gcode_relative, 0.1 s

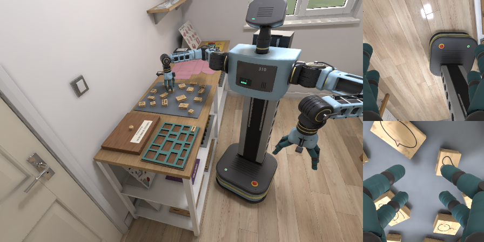R 102 -625 77, 1 1 -100, -90 -43 -1, 40, tips 19 -28 131, 19 28 131, -19 28 131, -19 -28 131. L 431 286 181, 0 0 -100, 0 -100 0, 112, tips 19 66 131, 19 -66 131, -19 -66 131, -19 66 131. Base. Camera 1006 268 777, -57 -52 -64, -60 79 -12

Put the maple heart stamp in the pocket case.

T1 G91 G1 X-4.5 Y-4.6 Z-3.2 A0.0 B0.1 C-0.9 S40.0
